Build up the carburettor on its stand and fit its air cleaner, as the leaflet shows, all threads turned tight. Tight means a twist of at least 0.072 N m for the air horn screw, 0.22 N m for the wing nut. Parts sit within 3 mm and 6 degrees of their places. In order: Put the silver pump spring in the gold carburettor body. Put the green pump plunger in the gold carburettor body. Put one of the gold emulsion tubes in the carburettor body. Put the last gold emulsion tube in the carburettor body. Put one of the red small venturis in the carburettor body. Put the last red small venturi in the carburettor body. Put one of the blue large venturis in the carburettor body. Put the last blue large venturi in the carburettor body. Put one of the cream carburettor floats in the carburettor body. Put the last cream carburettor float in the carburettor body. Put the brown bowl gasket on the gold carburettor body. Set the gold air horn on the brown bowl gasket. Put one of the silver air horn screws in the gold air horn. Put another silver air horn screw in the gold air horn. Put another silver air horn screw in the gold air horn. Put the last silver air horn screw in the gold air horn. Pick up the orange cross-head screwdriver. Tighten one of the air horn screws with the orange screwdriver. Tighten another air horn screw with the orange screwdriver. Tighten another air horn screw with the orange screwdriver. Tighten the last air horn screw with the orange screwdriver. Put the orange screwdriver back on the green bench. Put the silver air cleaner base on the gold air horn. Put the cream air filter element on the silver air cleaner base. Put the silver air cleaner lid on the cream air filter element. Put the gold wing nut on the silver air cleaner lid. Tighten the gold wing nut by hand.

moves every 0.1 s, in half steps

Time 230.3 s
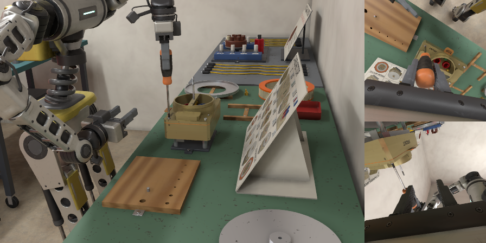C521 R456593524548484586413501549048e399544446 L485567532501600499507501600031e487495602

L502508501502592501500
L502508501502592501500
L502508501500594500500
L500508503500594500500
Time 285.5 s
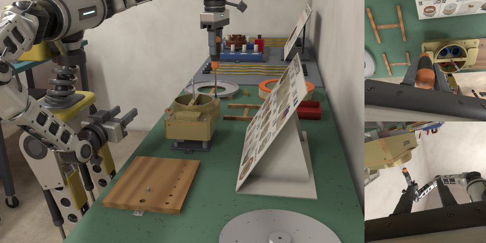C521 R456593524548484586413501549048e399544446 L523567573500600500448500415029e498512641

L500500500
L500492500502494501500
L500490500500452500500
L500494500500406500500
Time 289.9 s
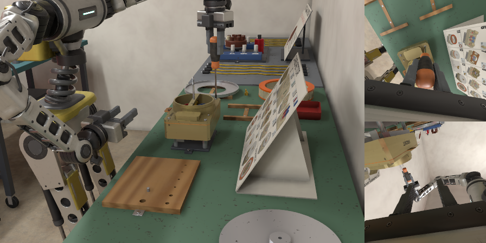C521 R456593524548484586413501549048e399544446 L523567573500600500560500420029e497510641

L500508500502618501500
L499508502500618500500
L499508502500618500500
L502508501502610501500
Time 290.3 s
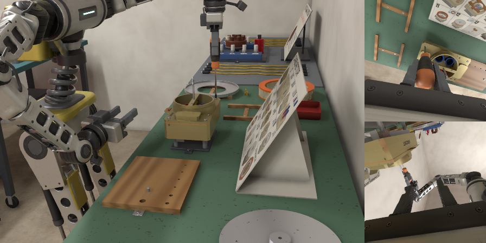C521 R456593524548484586413501549048e399544446 L523567573500600499476500403029e498513641

L500508500502570501500
L500508500502526501500
hold
hold
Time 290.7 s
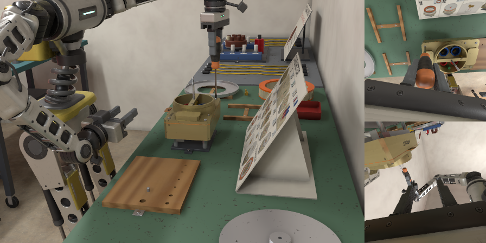C521 R456593524548484586413501549048e399544446 L523567573500600500448500414029e498514641

L500500503
L500492503500494500500
L499492502500452500500e497484497
L498494499501408498500e495480496
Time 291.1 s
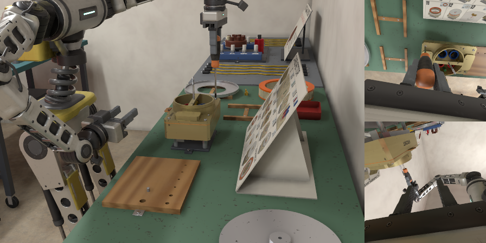C521 R457593524548484586413501549048e399544446 L523566574500600500472500404029e498513641

L501498498500388500500
L500500500500384500500
L502500501500384500500
L500498500498384499500e496482499
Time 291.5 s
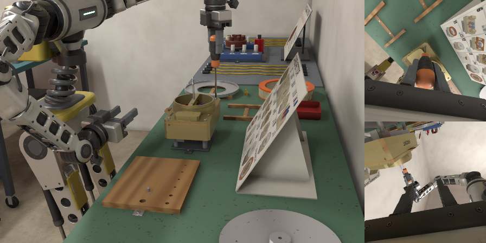C521 R457593524548484586413501549048e399544446 L524566573500600500556500417029e497511640

L500500500498384499500
L499500502500384500500
L499500502500384500500
L500498500500384500500e494482498
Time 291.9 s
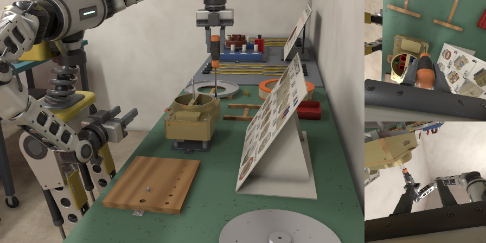C521 R457593524548484586413501549048e399544446 L523566574500600500600500491029e496507640

L500500500500384500500
L500500500500384500500
L500500500500384500500e494480495
L498498499501384498500
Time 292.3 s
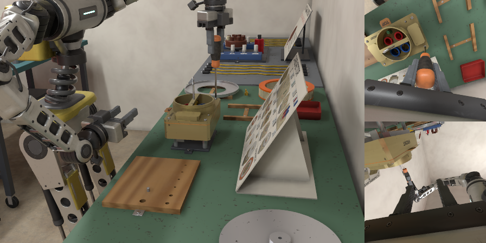C521 R457593524548484586413501549048e399544446 L523566574500600500570500572029e495503639

L498498499501384498500
L500500500498384499500
L500500500498384499500
L500500500500384500500e490478490
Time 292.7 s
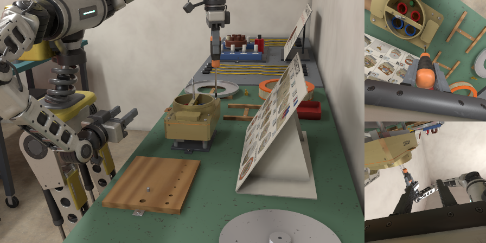C521 R457593524548484586413501549048e399544446 L523566573500600500488500599029e494500638

L498500499500384500500
L500498500500384500500
L500498500500384500500
L500500500500392500500e487476487
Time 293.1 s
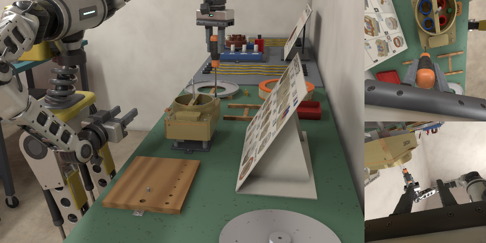C521 R457593524548484586413501549048e399544446 L523566573500600500416500554029e491495636

L500502500500434500500
L500502500500478500500
L500508500500496500500
L500514500
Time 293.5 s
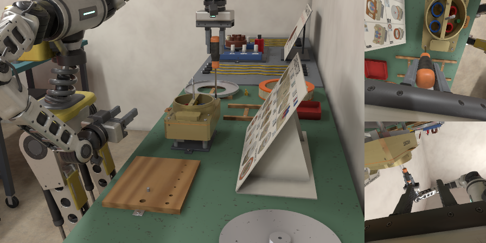C521 R457593524548484586413501549048e399544446 L523567573500600500407500537029e490493635

L499512502
hold
hold
L502512501502540501500
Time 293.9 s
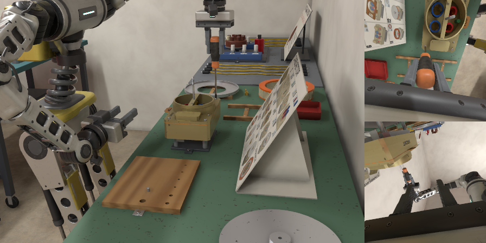C521 R456593524548484586413501549048e399544446 L523567573501600500408500540029e490493635

L500512503502578501500
L500510503502590501500
L500510503502592501500
L500510503502594501500
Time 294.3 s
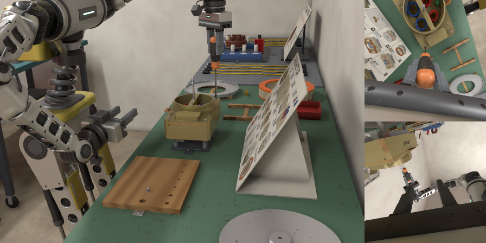C521 R456593524548484586413501549048e399544446 L523567573501600500454500589029e492497637

L500510503502594501500
L500510503502592501500e506514505
L500510503502592501500
L500510503502594501500
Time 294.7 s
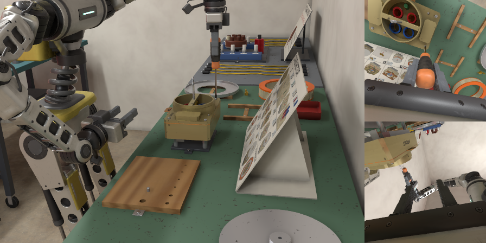C521 R456593524548484586413501549048e399544446 L523567573501600500522500598029e494500638

L500510503502594501500
L500510503502592501500
L500510503502592501500
L500510503502594501500e505516507
